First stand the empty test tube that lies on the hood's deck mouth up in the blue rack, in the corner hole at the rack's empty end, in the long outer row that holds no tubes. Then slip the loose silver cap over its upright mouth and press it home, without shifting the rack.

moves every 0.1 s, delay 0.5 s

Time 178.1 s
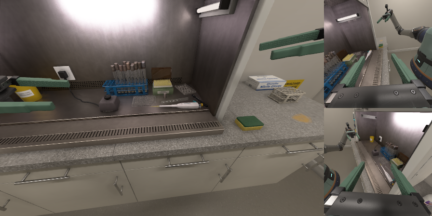C537 R562512324411530535536498593080e625557270 L441534308596516525523511403080e381582252

hold
L502501502499500501500
L506504506498500502500
L513508514496501504500
L521512523494501507460
L529515532493501509500
L534518539492500510500
L538520543492499511500
L539519544494499511500
L539518544495499511500
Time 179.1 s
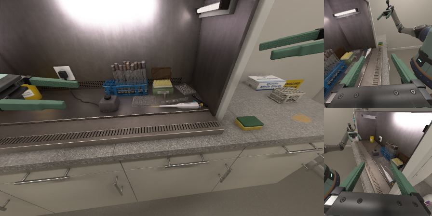C537 R562512324411530535536498593080e625557270 L445537313595522523522507403080e382581255

L539519544495498510500
L540520544495497510500
L540520544496496512500
L540521543497495512500
L540522542498493512500
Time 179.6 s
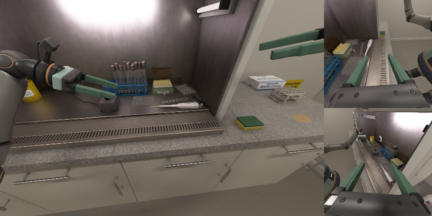C537 R562512324411530535536498593080e625557270 L463546332590541518520499402061e392572275

L539523540499493511500
L539523539500493509500
L536524535501493507500
L530523528502494504500
L521519519502496502500
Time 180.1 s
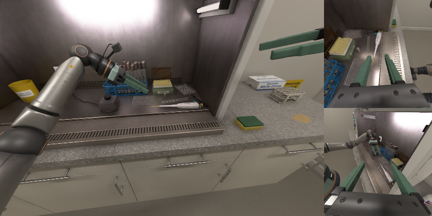C537 R562512324411530535536498593080e625557270 L485557356578560517525495403040e413560292

L512516511501498501500
L505510505
hold
hold
L501501500500500500487
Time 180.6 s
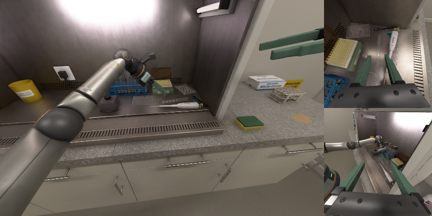C537 R562512324411530535536498593080e624557270 L505570376565572525537499407040e439550298

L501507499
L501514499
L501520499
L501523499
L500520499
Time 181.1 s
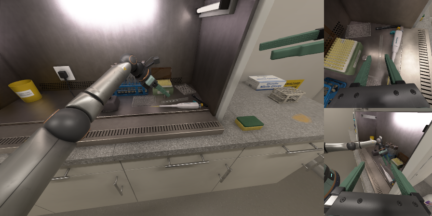C537 R562512324411530535536498593080e625557270 L507574378564572526538500407040e443550298

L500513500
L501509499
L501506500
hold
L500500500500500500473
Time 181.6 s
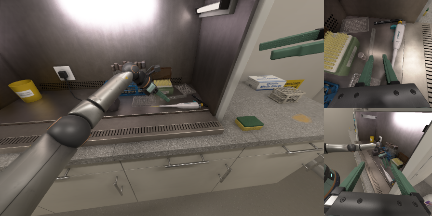C537 R562512324411530535536498593080e624557270 L508582377564572526538500407027e441556298

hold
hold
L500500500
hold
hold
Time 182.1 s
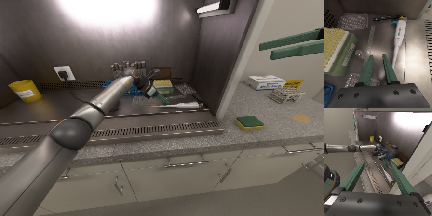C537 R562512324411530535536498593080e625557270 L508586377564572526538500407027e441559298

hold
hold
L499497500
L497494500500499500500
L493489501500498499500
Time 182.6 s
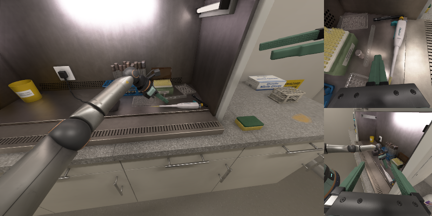C537 R562512324411530535536498593080e625557270 L508586377564572526538500407000e441559298

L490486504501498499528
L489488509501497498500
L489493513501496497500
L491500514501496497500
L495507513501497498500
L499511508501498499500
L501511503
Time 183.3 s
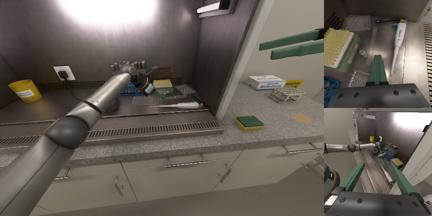C537 R562512324411530535536498593080e625557270 L505582378564571528540500408002e438557298

L501510501
L501507501
L501505500
L501503500
L501501498500501500500
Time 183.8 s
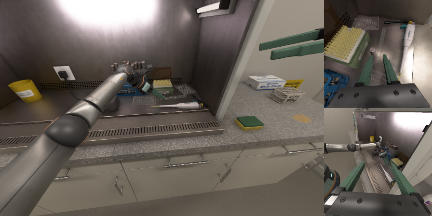C537 R562512324411530535536498593080e625557270 L502582384565568533545499411028e440557298

L503501495500502500500
L505501492500503500500
L506501490500503500500
L506501491499503500500
L505501493499503500496
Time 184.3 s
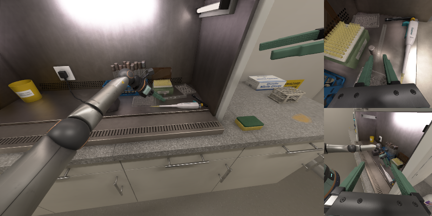C537 R562512324411530535536498593080e625557270 L503586384565568533546500411028e440559298

L504501495
hold
L501501499
L501501499500500500477
hold
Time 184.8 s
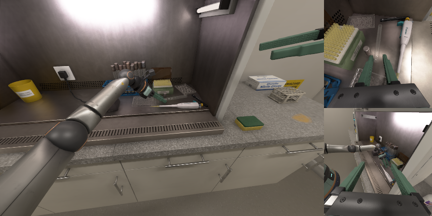C537 R562512324411530535536498593080e625557270 L504586381567568531542500409027e438560298

hold
hold
hold
hold
L499495500
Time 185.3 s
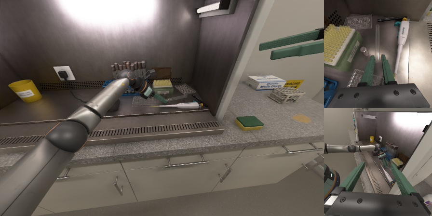C537 R562512324411530535536498593080e625557270 L505586379567568529540500408016e437561298

L497487499
L491474495500501500500e493493499
L482467488501503499500
L468468480501505498500
L458473472501506497500
L452482467501508497500
L449491465501510498500
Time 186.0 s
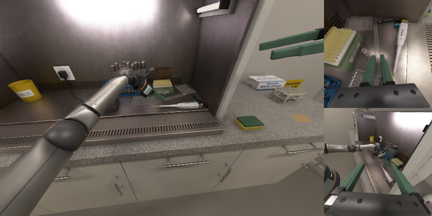C537 R562512324411530535536498593080e624557270 L504582379567568529540500408014e437560298

L448498465500510498500
L449504466500509499500
L449511466500507500500
L451517467499506501500
L454524469499506502500
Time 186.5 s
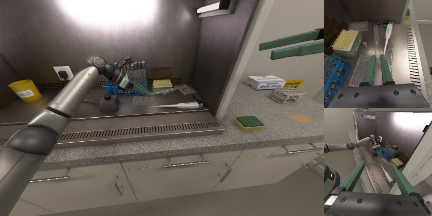C537 R562512324411530535536498593080e625557270 L484568365572565524530501405014e418562293

L460529473499505503500
L471529481498504502500
L483524489498502502500
L491520494499501502500
L496515497
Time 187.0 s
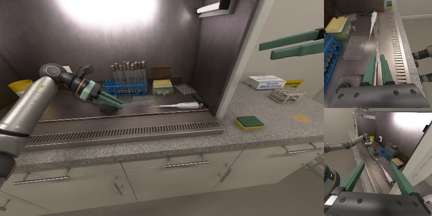C537 R562512324411530535536498593080e625557270 L456573347575565514517502402014e397569280

L499509500499501501500
L499504500
L500502500500500500500
L500502500
L500502500
